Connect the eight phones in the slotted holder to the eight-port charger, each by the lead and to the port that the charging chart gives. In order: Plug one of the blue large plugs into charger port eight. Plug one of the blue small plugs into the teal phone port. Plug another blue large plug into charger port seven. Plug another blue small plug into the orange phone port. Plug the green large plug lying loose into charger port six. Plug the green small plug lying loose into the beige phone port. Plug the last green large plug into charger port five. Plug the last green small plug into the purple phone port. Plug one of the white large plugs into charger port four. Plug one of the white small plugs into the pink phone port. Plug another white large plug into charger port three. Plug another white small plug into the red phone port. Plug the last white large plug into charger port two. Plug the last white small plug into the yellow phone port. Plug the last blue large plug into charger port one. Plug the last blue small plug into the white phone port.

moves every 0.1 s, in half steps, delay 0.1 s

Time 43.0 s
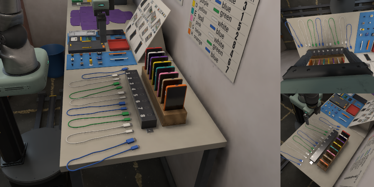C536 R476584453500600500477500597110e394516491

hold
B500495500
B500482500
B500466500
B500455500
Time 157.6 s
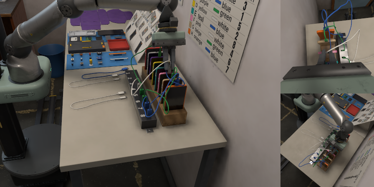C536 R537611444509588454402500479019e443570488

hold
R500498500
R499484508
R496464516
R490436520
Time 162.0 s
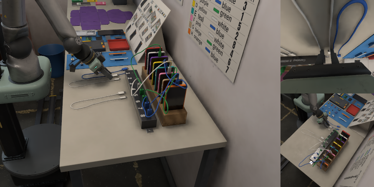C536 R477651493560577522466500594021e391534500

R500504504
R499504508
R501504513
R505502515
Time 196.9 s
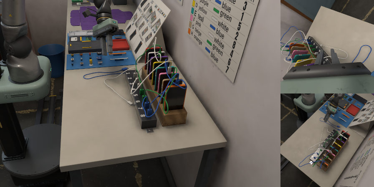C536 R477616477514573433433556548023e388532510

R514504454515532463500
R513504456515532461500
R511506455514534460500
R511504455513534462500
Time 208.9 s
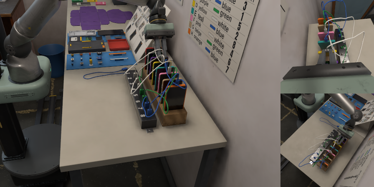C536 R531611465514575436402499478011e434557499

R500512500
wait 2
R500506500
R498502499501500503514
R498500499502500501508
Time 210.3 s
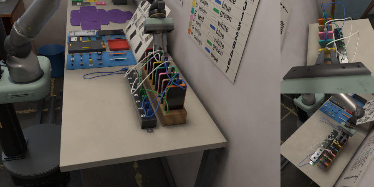C536 R530605469513576437402499478019e432555499

R445420519509510488505
R417450519517518479500
R396486524524522471500
R385500524528526466500
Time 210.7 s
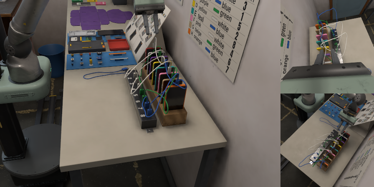C536 R518590474516579441402509486024e418545502

R387504524531526465500
R390506523530526467500
R390506523530526467504
R398516529533526470500
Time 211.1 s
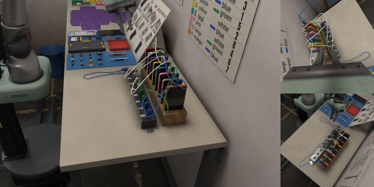C536 R493590480528584454407536509024e386532509

R410526533536524473497
R433540538541522478500
R453552544546520482500
R473566547548518487500
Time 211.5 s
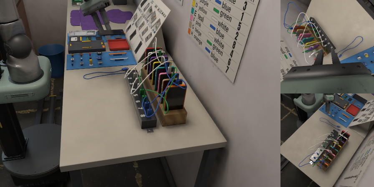C536 R474596487541587472422549538025e362531520

R484572552549516489500
R494576554549512491500
R497578552550512492500
R506582550552512493500
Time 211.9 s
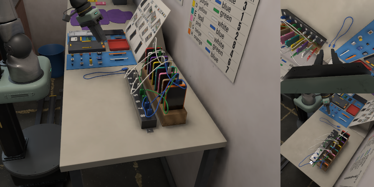C536 R469612498547588499432537563025e358531519

R520584547550512492500
R546584535545512496500
R568580525539512500500
R573570518530508501500
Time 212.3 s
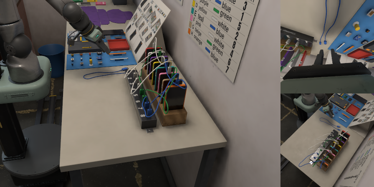C536 R474630508553581525441514580025e371531512

R565554515519504501500
R547538516511502500500
R530526516e543510485
R515512510
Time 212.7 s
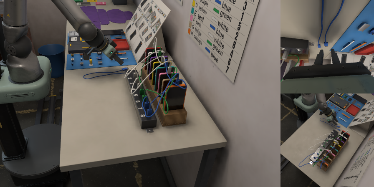C536 R488643511553577535445500584025e394534507

hold
hold
hold
hold
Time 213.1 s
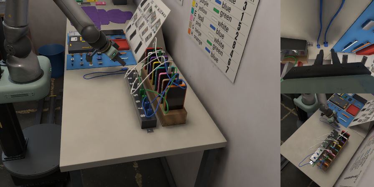C536 R490644513554576536445500584025e396534505

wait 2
R505510504
R509522506
R510530506
R509528506
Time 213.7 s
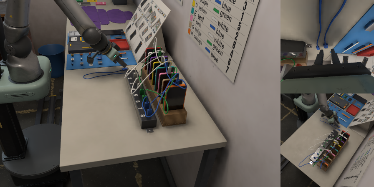C536 R491647514554576536445500583025e399535505

R506524502
R502518501
hold
hold
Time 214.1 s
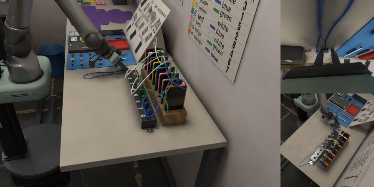C536 R492652514554576536445500583025e404537503

R500500500
R500500500499500502475
hold
R500500500
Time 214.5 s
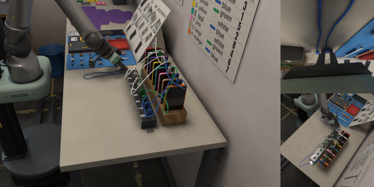C536 R492652514553577535445500583015e404537503

hold
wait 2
R484490496498498499500
R462482492496496500500
R438480484488492504500
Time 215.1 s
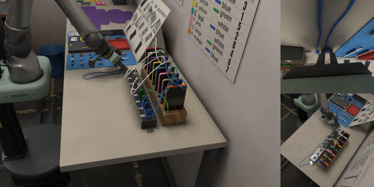C536 R491651514553577535444500583015e402537504

R423486478478488506500
R434480476470482510500
R460470476464478514500
R481464473459476516500
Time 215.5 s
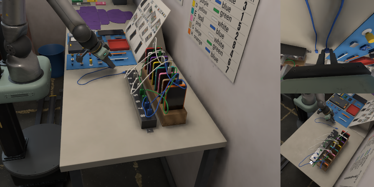C536 R476647510547584528437510577015e388532508

R492462476456476515500
R499460476456474515500
R501458475454474514500
R505458472452474513500
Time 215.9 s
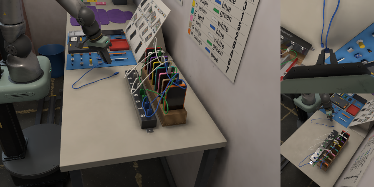C536 R473639504533594507422523558015e381531511

R508462473451472515500
R509468471453472516500
R512474470453474516500
R517480468453474516500
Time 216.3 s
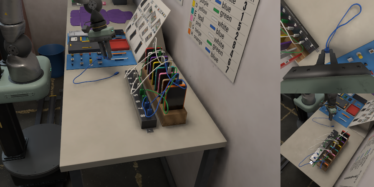C536 R474630498524595479409529530015e381531512

R520486467453472516500
R524494466454472514500
R530500467454472514500
R544510475454472514500
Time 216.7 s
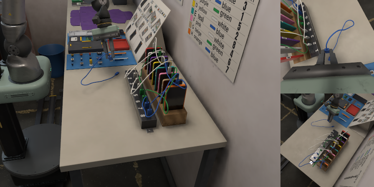C536 R479627490521583448403522497015e391533514

R559522487456474513500e578526524
R571532500463478511500
R577534511473484509500
R570530515483490504500
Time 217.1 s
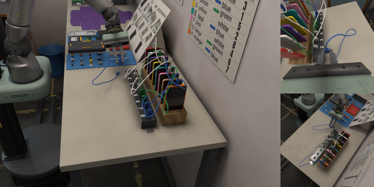C536 R493632488524567429404508475015e410540519

R552520514
R531508508
hold
R502502501
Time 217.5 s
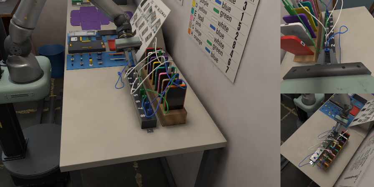C536 R503636490525563427404505472015e417544521

hold
R500500500
hold
hold
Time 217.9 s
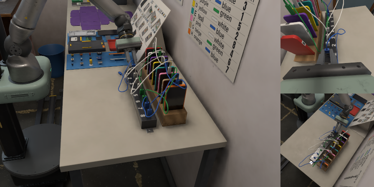C536 R503636490526563427404506471015e417544521

hold
hold
R499506502
R499514502498502499500
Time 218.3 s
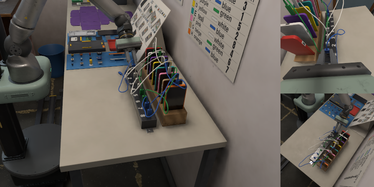C536 R503636490526563427404506471015e417544521

R499514502
R499512502
R498510499
R500512500
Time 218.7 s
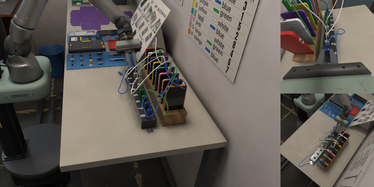C536 R503639491525563426404506472015e419545522

R500514500
R500516500
R498520499
R498524499
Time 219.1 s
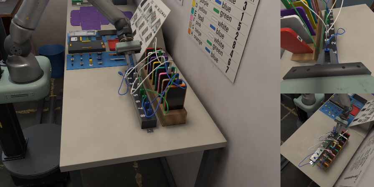C536 R503640491526562426404506472015e420546522

hold
hold
R498516499
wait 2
R498508499
R497500501
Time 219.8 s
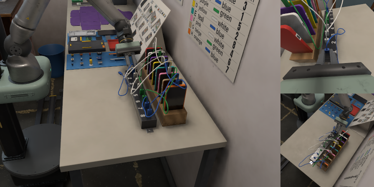C536 R503641491526561425404506472015e421546523

hold
R497498501502500501514
R497498501500500500508
R499496504
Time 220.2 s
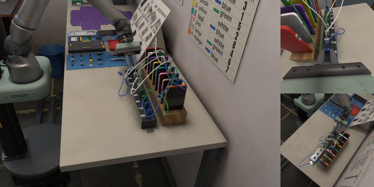C536 R503641491525563426404506472029e420546522

R497490514
R490478526
R471468536
R450464539
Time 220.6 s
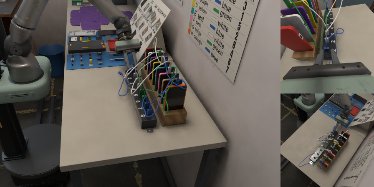C536 R501638495526563426404506472023e416543523

R434466530506502502500
R431476518515502506500
R445488508531504510500
R465498506544506513500
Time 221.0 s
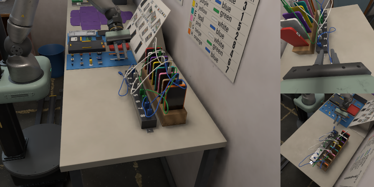C536 R489631500524567429404506473023e405538522

R484502502551506513500
R493504502551504512500
R500508500551504512500
R506510500551506512500
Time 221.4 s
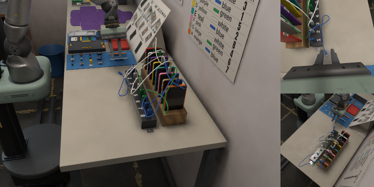C536 R484632501514591461402506479023e397535514

R512514498552506514500
R516518498552504514500
R521522495551504512500
R526526493551504512500
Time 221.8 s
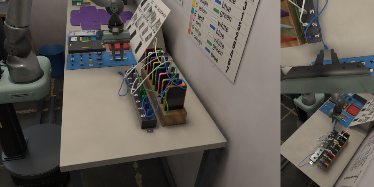C536 R486635501503600499401503485023e405538506

R529530498549504511500
R525534508543504511500
R512532518526502506500
R502524522510500502500
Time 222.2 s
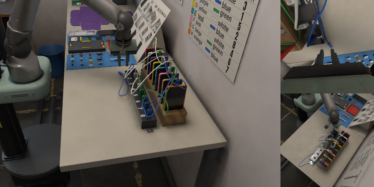C536 R492641501496595530401500488023e415543498

R497512518
hold
hold
hold
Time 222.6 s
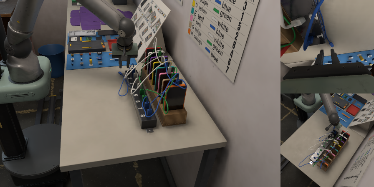C536 R492644504496594534401500488023e417544497

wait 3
R492508499500484500500
R484518498500468500500
R480526496500460500500
R480528496500458500500
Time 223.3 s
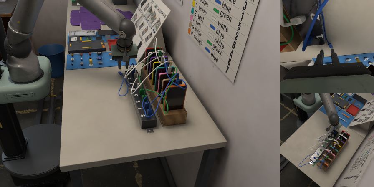C536 R490646504492594533403500476023e418545496

R488528497500474500500
R494524500500492500492
R488514497504500501500
R481506495511504504500
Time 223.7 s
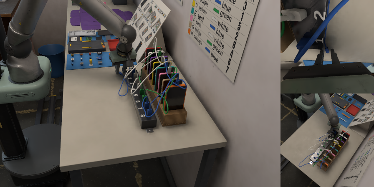C536 R487652503485594531410500457021e421547495

R473500492524508510500
R468498488535514514500
R468498488541516516500
R472498489543516517500
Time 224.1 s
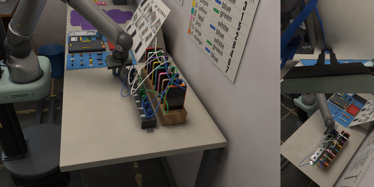C536 R482652502482586548407501463015e420549489

R478498491542514514500
R482498491532512511500
R489498496519508507500
hold
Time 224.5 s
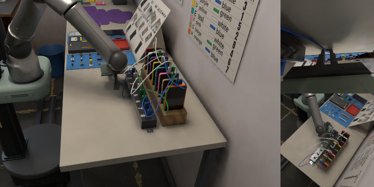C536 R476652500481567572404501474015e422554477

hold
hold
hold
hold
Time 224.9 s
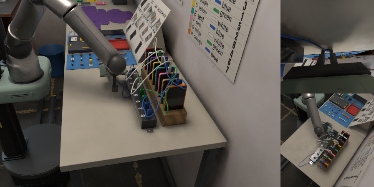C536 R476652500481564574403500475015e422555476

hold
R500502500500498500510
R499502502500492500500
R496502505500484500500
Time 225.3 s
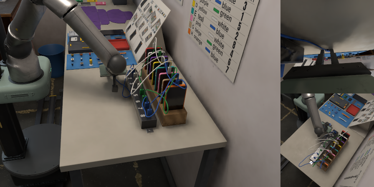C536 R476652499480564574404500474025e423555476

R495502507500476500500
R495502507500470500500
R496502505500478500500
R499502504500492500475
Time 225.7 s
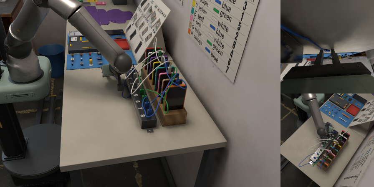C536 R475652500467564569410500456025e426558477

hold
hold
hold
hold
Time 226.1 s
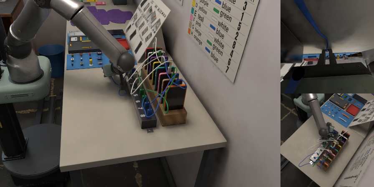C536 R475652501465564568411500455011e426558477

hold
hold
hold
hold
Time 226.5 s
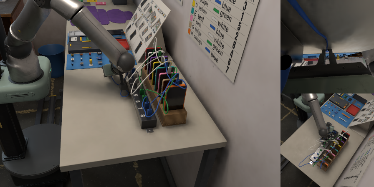C536 R475652501465564568411500455011e426558477

hold
R500502500500502500515
R500502500500502500505
hold
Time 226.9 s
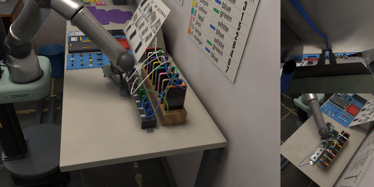C536 R475652501466564569411500455020e426558477

R496502505
R494502510
R496504511
hold
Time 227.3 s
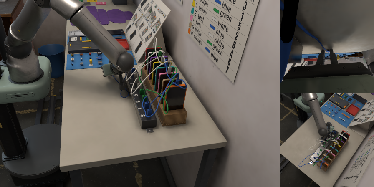C536 R475652501466564569410500456016e426557477

hold
R499504504500500500484
hold
R499504504
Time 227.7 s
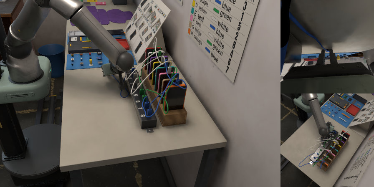C536 R474652502466564569410500456003e426557478

hold
hold
hold
hold
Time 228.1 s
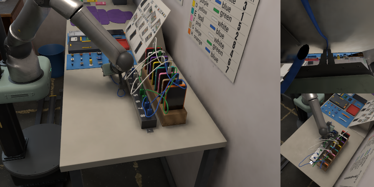C536 R474652502466564569410500456003e426557478

hold
hold
R500504500500500500519
hold
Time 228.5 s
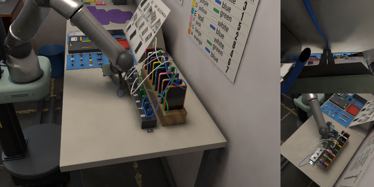C536 R474652502466564569410500456003e426557478

hold
hold
hold
R500504506
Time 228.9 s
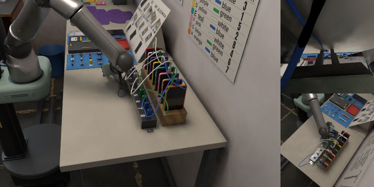C536 R474652502466564569410500455021e426557477

R497504512
R494504515
R493504519
R494504515
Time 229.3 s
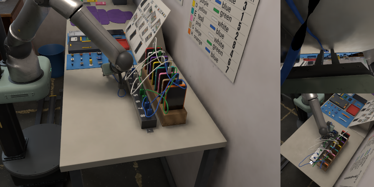C536 R474652503466564569410500456022e425557478

R496504511
hold
hold
hold
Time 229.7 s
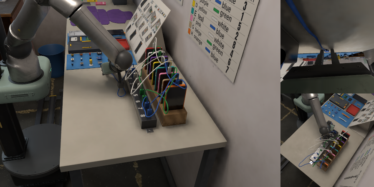C536 R473652504466565568410500456022e425556479

R499504504500500500506
hold
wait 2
R500504506500498500500
R497504512500494500500
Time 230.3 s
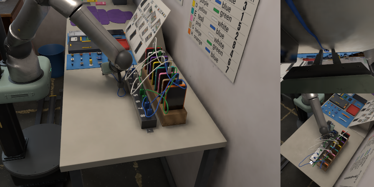C536 R473652504466564569410500456028e425556479

R498504516500492500500
hold
R498504510502498501500
hold
